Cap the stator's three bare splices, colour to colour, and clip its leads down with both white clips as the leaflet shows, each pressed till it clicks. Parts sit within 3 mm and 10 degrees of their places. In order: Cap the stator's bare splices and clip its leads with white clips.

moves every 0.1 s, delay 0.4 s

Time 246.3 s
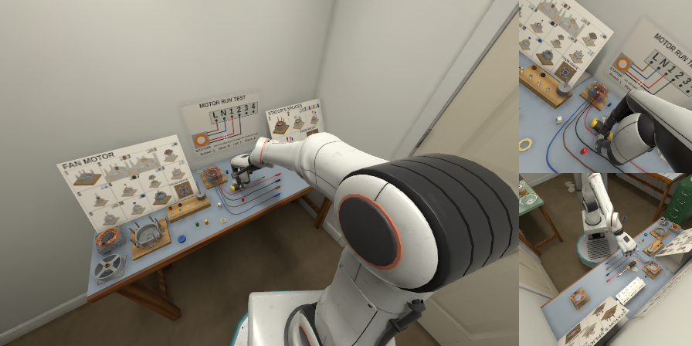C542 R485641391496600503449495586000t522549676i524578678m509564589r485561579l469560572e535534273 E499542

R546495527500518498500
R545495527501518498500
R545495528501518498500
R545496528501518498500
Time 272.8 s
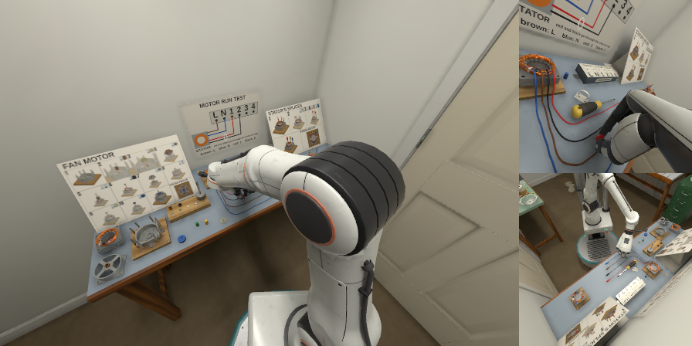C542 R484656386502600504544496590000t521549677i523577679m509562593r486558583l470558575e524537281 E499542

R543483532501490501500
R542484532501491501500m500501499r499502499
R543485533501491500500
R542487533501491500500
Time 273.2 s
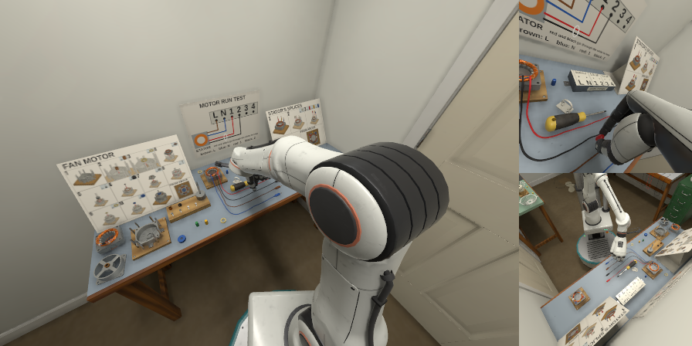C542 R500648399502600503530497595000t521549677i523577679m509563589r486560580l469559572e530536280 E499542

R543487532502491500500
R542487532502491500500
R542488532501492500500
R541490532501492501500
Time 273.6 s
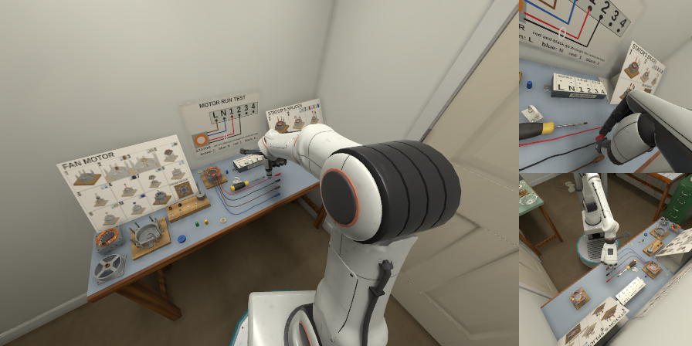C542 R518643413501600503516497599000t521549677i523577679m509564589r485561579l469560572e534536284 E499542

R542489533502491501500
R543489533502491500500
R542490533501491500500
R542491533501490501500
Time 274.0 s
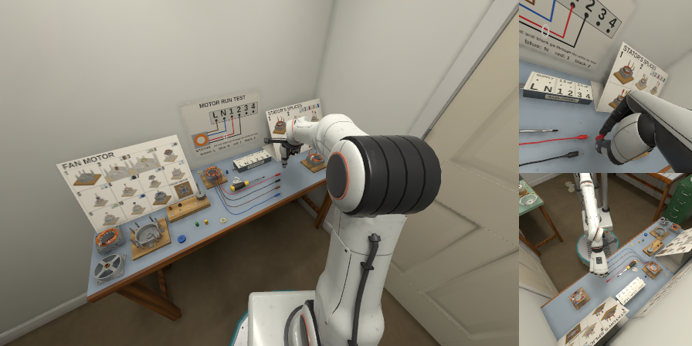C542 R536638428500600503502497600000t521549677i523577679m509564589r485561579l469559572e539540294 E499542

R541492532502490501500
R538494529502490500500
R532496525501490500500
R523498518501493500500
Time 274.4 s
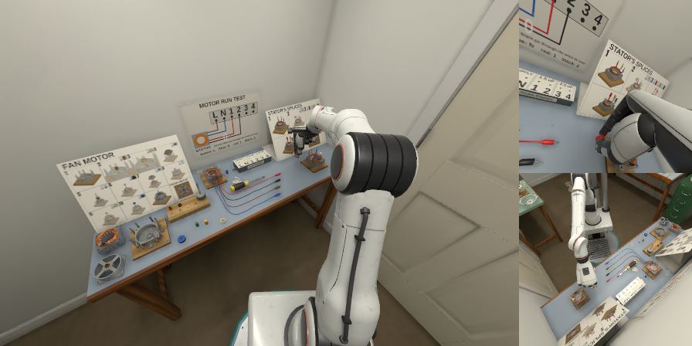C542 R555634442500600503488497599000t521549677i523577679m509564589r485561579l469559572e547548308 E499542

R516500512501496500500
R508501506501498501500
R504501502
R501500500
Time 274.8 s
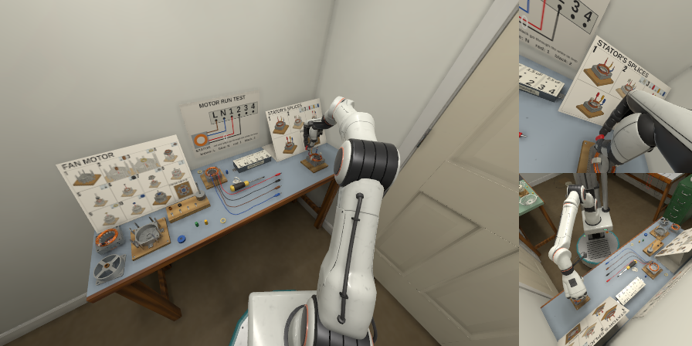C542 R570633453499600503474497596000t521549677i523577679m509564589r485561579l469559572e556560321 E499542

hold
hold
hold
hold
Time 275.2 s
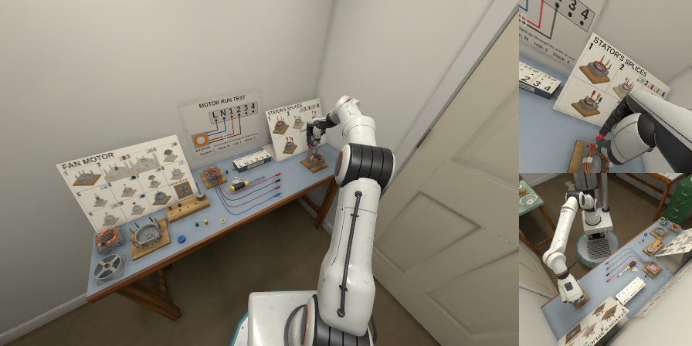C542 R572633455498600504472496596000t521549677i523577679m509564589r485561579l469559572e558563323 E499542

hold
R498499499
hold
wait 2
R501502500496501497500
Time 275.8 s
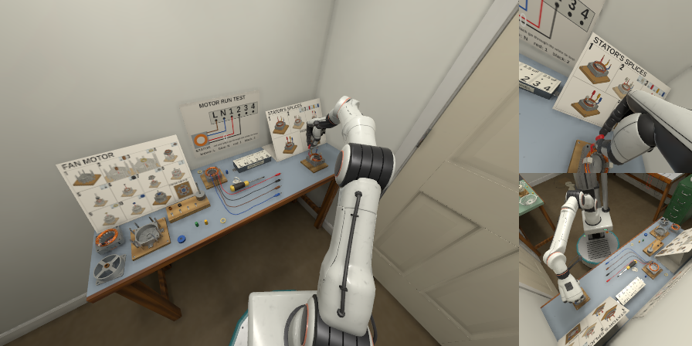C542 R572634455498600504472496596000t521549677i523577679m509564589r485561579l469559572e558563323 E499542

R502505501493501495500
R501506501494501496500
R501504499
R500502498
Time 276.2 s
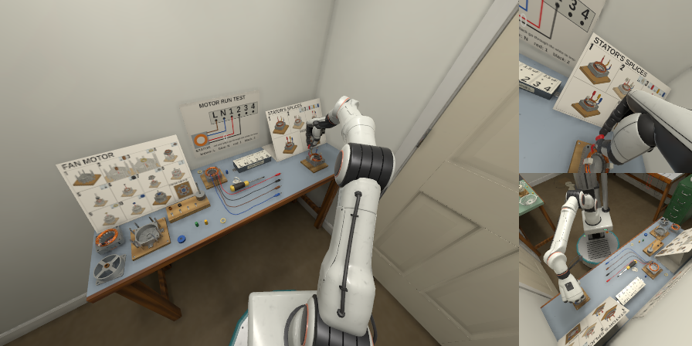C542 R572634456500600502473498596000t521549677i523577679m509564589r485561579l469559572e557564324 E499542

R500502499
R500503499
R500503499
R500502499
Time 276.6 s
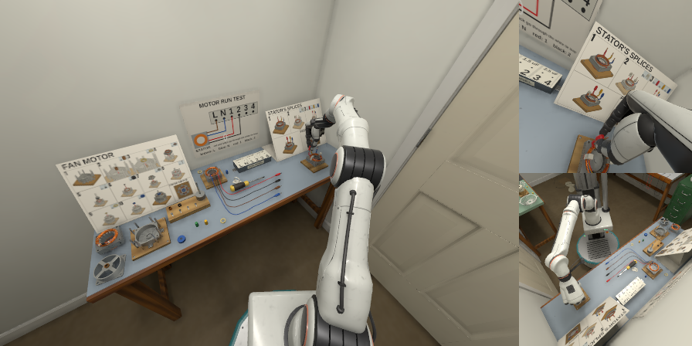C542 R573636455504600497474504596000t521549677i523577679m509564589r485561579l469559572e557567327 E499542

hold
hold
R499499499
Rt502516495i502485494
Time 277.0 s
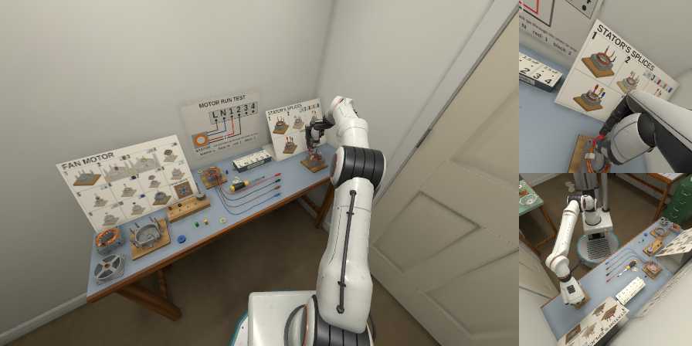C542 R573638456504600497474504596000t521549677i523577679m509564589r485561579l469559572e557567327 E499542

R499502499t503517495i503484494
R500506499i503483494
R500508499
R500508499
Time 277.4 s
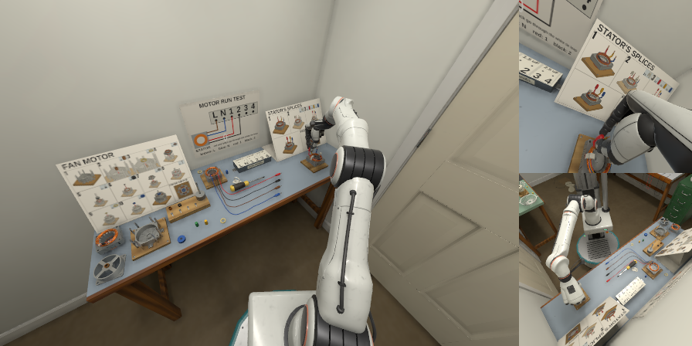C542 R573638456504600497474504596000t521549677i523577679m509564589r485561579l469559572e557567327 E499542

R499506499
R499508499
hold
R499506499
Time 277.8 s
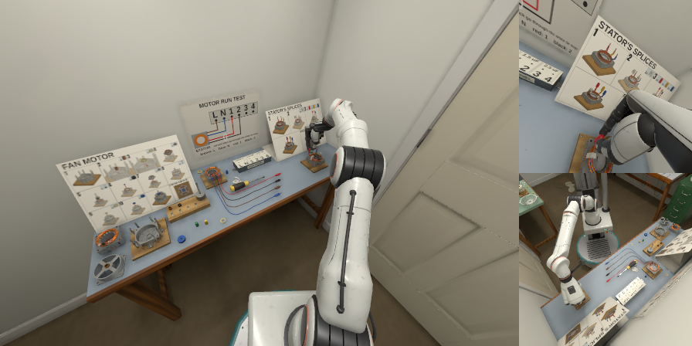C542 R573640456504600497474504596000t521549677i523576679m509564588r485561579l469559572e557567327 E499542

R499502499
R499499498
R499496498
R499493498
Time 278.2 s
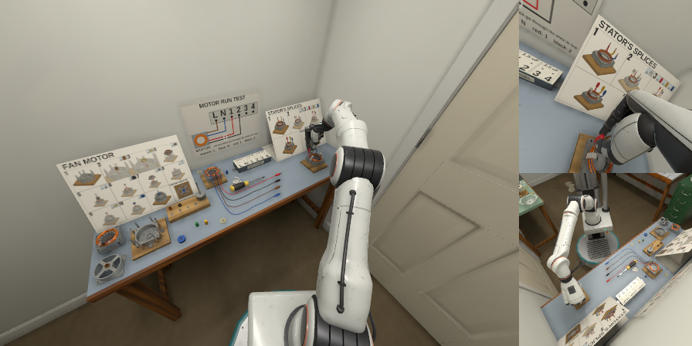C542 R573641456504600497474504596000t521549677i523576679m509564588r485561579l469559572e557567327 E499542

hold
R499494499
hold
hold
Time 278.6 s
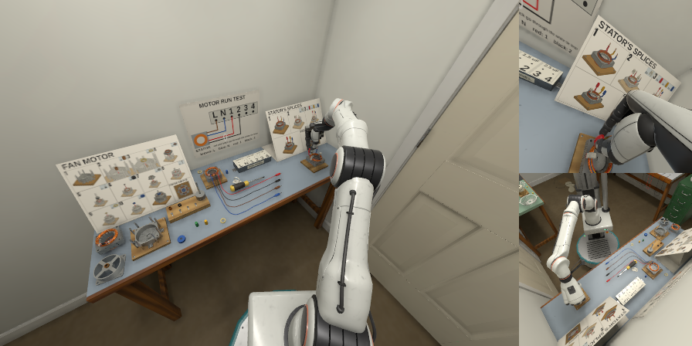C542 R573640455504600497474504596000t521550677i523577679m509564588r485561579l469559572e557567327 E499542

R499496499t502509498i502491497
R500498499t500499500i500499500
Ri500501500
R498497498t500499500i499502500
R491496492t500498500
R483496485t500497500i499502500
R474496478501500500500t500492500i499511499m500498506r500497504l501498505
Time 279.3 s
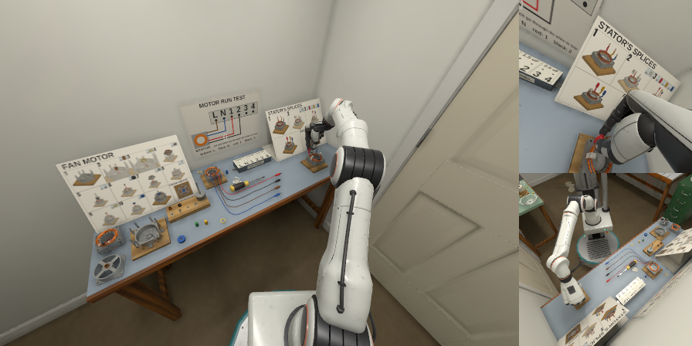C542 R573640456504600497474504596002t521548677i523579679m509564588r485561579l469559572e557567327 E499542

R466498472t501488500i499517499m500499506r501496505l500498504
R461500468501500500500t501486500i499517499m499498511r500497509l501497508
R461501468t500491500i499511500m499500506r500500506l501499504
R460502467500500501500t500497500m499501506r500500504
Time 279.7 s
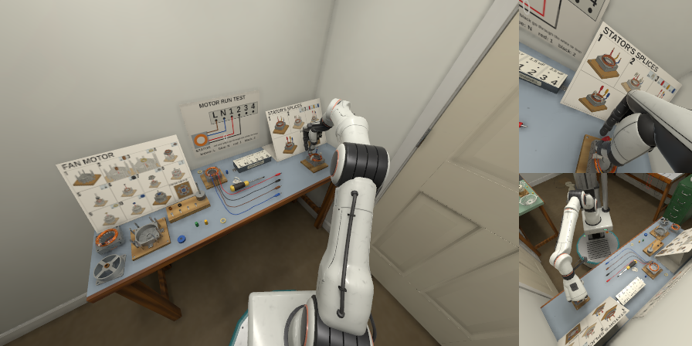C542 R566639450503600498474503596007t521544677i522582679m510564590r485560580l469559573e554559321 E499542

R460502467t500501500i500501500m500500503r500500503l500500502
R460503467m500500503r500500503
R459503466m500500503r500500503l500500502
R460503467500500501500m500500503r500500503l501500502
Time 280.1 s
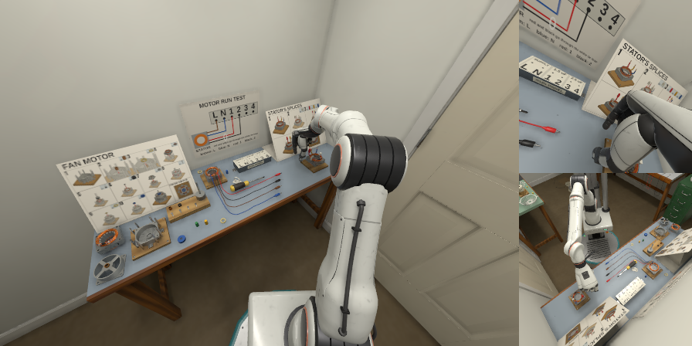C542 R549639437503600500474501597028t521532677i521600678m509562600r486558589l469556579e546547307 E499542

R460503467m500500503l501500502
R461503467l501500502
R461503467l500499502
R460504467
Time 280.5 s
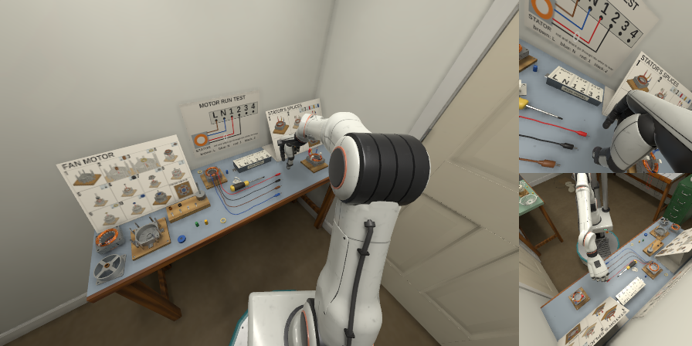C542 R531641422502600501474500597027t521533677i522600678m509562603r486558592l469556582e540540294 E499542

R461504468500499501500
R461504467l501500500
R461504467
R461505468
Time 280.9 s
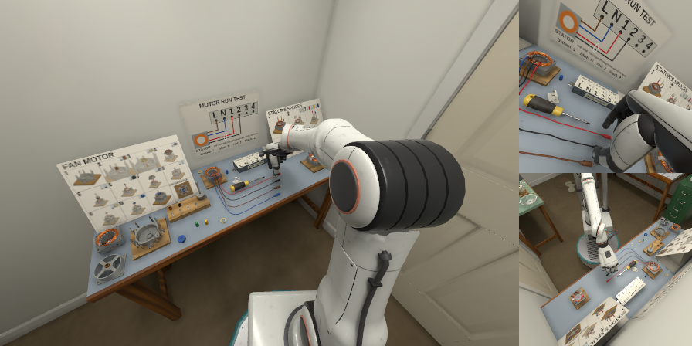C542 R513642408502600501474499597027t521533677i522600678m509562605r486558594l469555584e536536282 E499542

R461505467500500501500
R461504468
R461504468500501501500
R460505468
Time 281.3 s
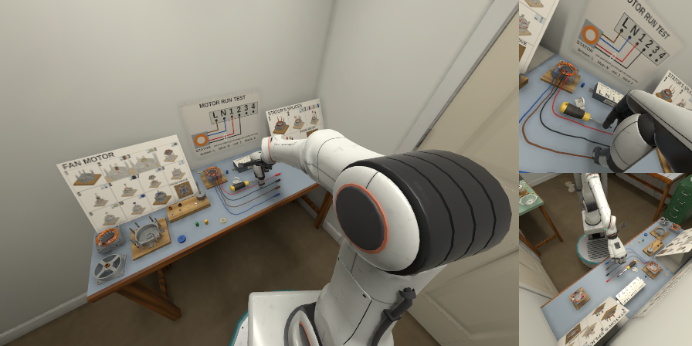C542 R495645394502600502473499596027t521533677i522600678m509562605r486558594l470555584e535534273 E499542

R461506468
R461506468500500501500
R461506468
R460507468
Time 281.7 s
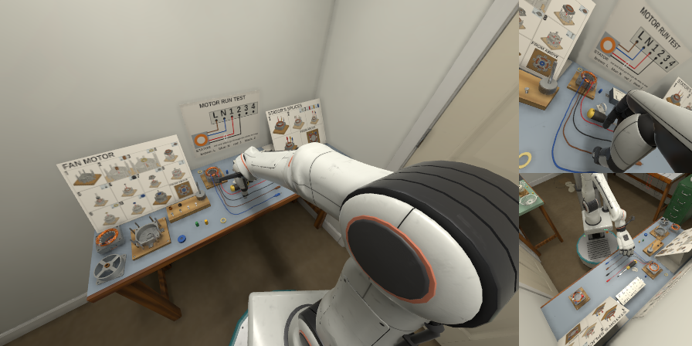C542 R477647380501600503474497596027t521533677i522600678m509562605r486558594l470555584e534533268 E499542

R462508469500500501500
R466507472
R470507475
R478506482
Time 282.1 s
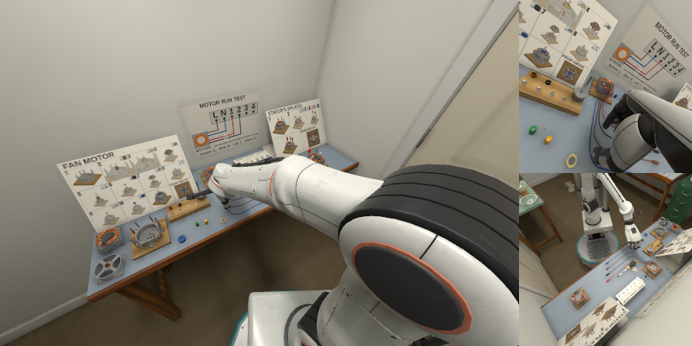C542 R459649366501600504474496596026t521533677i522600678m509562605r486558594l470555584e533533267 E499542

R487505488500499501500
R493503493
R497502497
hold
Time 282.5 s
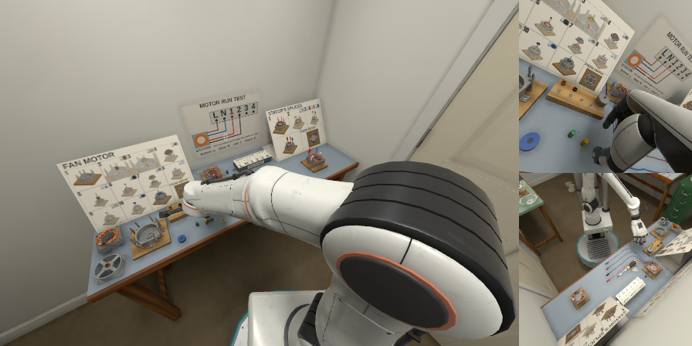C542 R446653356500600505474495596026t521533677i522600678m509562605r486558594l470555584e529534268 E499542

R501500500
hold
hold
hold
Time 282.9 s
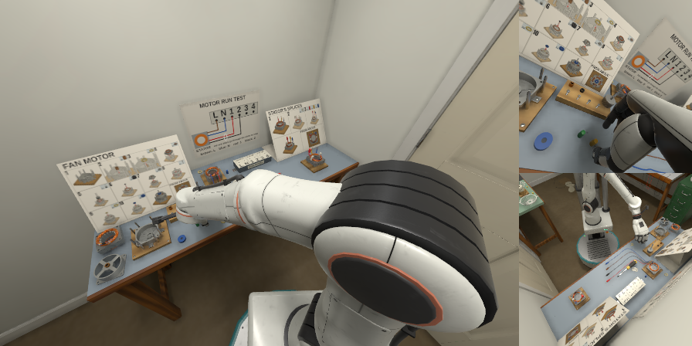C542 R443654354500600505473495596026t521533677i522600678m509562605r486558594l470555584e528534268 E499542

hold
R502499500
R503500499
R502500499
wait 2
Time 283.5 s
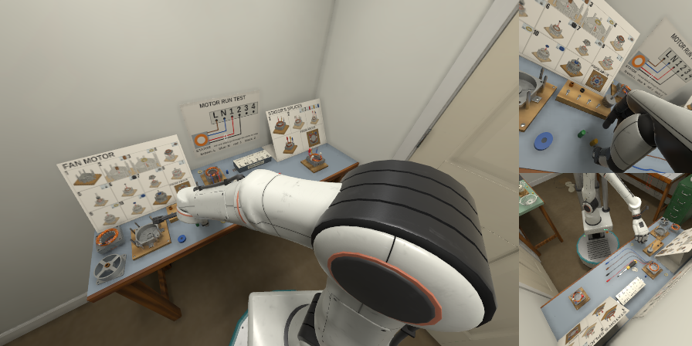C542 R444654354499600505473495596026t521533677i522600678m509562605r486558594l470555584e528534268 E499542

R500505498t500504500i500497500
R499510496499501501500t500506500i500495500
R499513496i500495500
R500511498t500505500i500494500
R500507499t500505500i500494500
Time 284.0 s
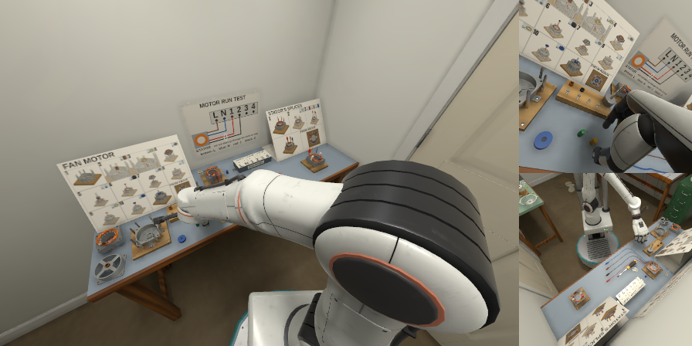C542 R444654354499600505473495596026t521533677i522600678m509562605r486558594l470555584e527534268 E499542

R501503500t500505500i500494500
Rt500505500i500494500
R501500500t500505500i500494500
Rt499505500i500494500
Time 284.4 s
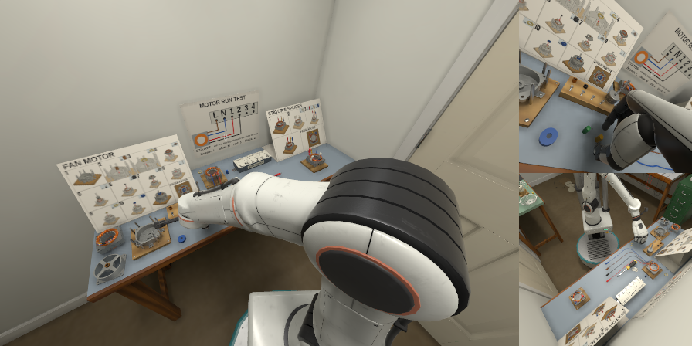C542 R443660352499600504474496596017t522540677i522594678m509562605r486558594l470555584e525535270 E499542

Rt499505500i500494500
Rt500505500i501494500
Rt500505500i501494500
Rt500501499i500497499
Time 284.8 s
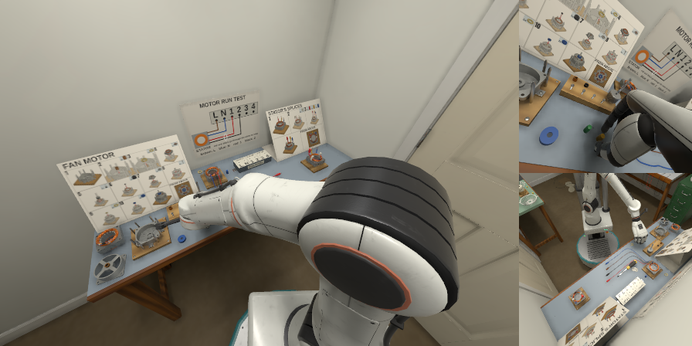C542 R443660352499600504474496596006t522546677i522586679m509562605r486558594l470555584e525535270 E499542

R501499500t501506498i501494498m500500499r500500499l500500499
Rt501511496i501490496m500499495r500500496l500500496
Rt501514496i502488496l501501496
Rm500500495r500500496l501501496
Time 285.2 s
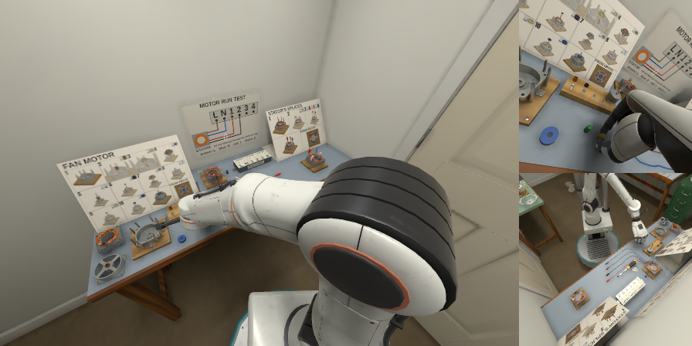C542 R443660352499600504474496596000t521550677i523581679m509562605r486558594l470555584e525535270 E499542

R501498500t502513496i502488496m500500495r500500496l501501496
R504494502r500500496
R509489506m500500496r500501496l500501497
R517485512m500500496r500501496l500501497
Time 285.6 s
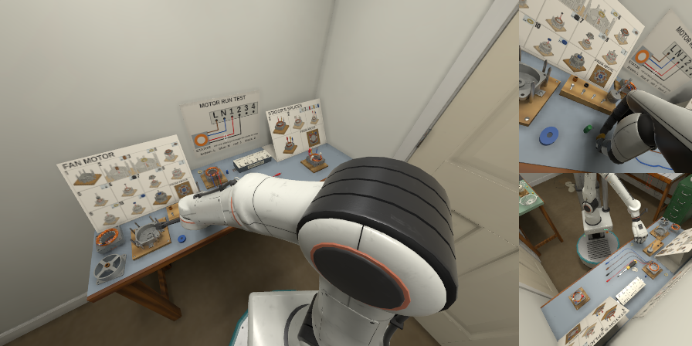C542 R443660352499600504474496596000t521551676i523579678m509561601r486557590l470556581e525535270 E499542

R525483519
R532482525m500500496r500501496l500501497
R537482529
R541482532m500501496r499501497l500501498
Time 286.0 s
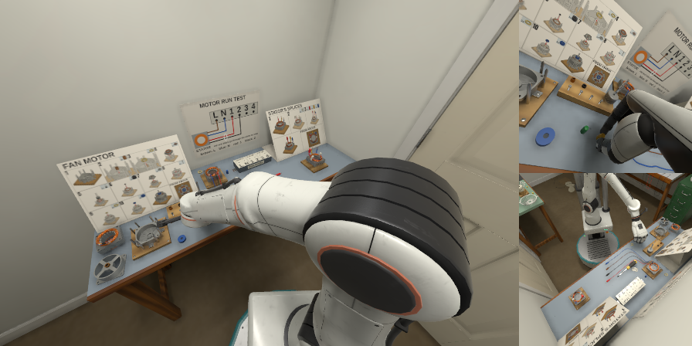C542 R446657354499600504474496596000t521551676i523580678m509562596r486558585l470557577e528534269 E499542

R542483532
R542484532m500502498r499502499l500501499
R540485532
R542486533500499500500
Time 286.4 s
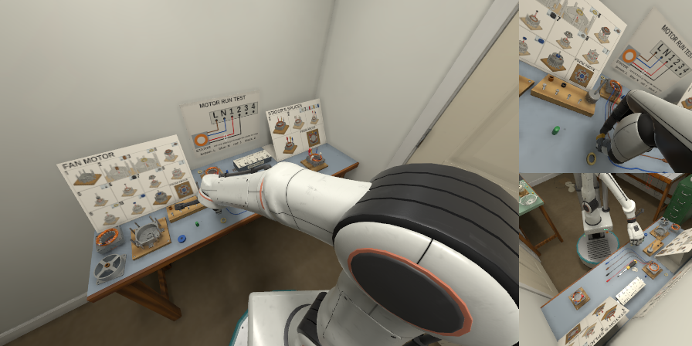C542 R460650366498600504474496596000t521551676i523580678m509562592r486559581l469558573e534533266 E499542

R541487532
R542486533
R541487532
R541489532
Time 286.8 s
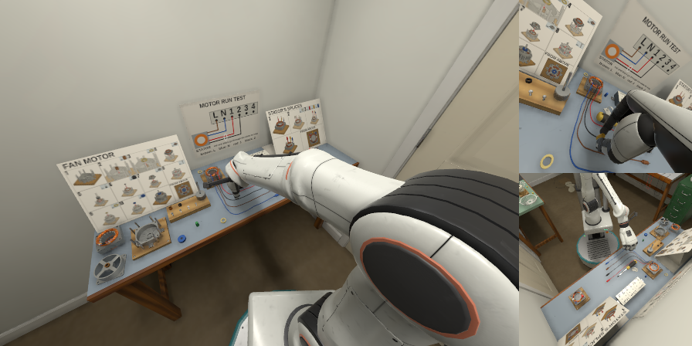C542 R478643381498600503474496596000t521551676i523580678m509564589r485560580l469560572e536533266 E499542

R541489532
R541489533
R542489534
R542490532502500500500
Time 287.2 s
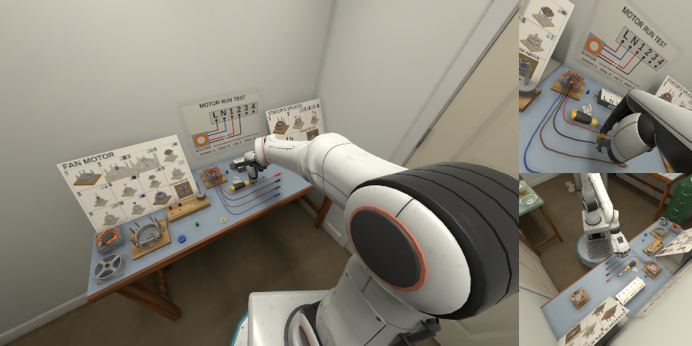C542 R494638394498600503474497596000t521551676i523580678m509564589r485560580l469560572e536533270 E499542

R542490532
R542490533
R542491534
R541492533
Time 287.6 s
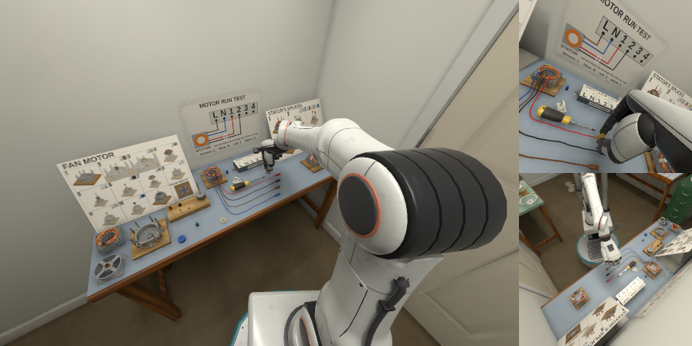C542 R515633410498600503474497596000t521551676i523580678m509564589r485560580l469560572e538536281 E499542

R543493534
R542494532
R543494533
R541495533
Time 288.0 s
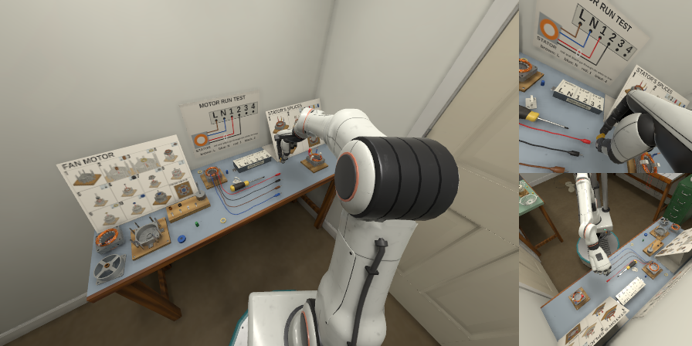C542 R534630425498600503474496596000t521551676i523580678m509564589r485560580l469560572e542540294 E499542

R542497534
R542499534
R542502533
R536506529
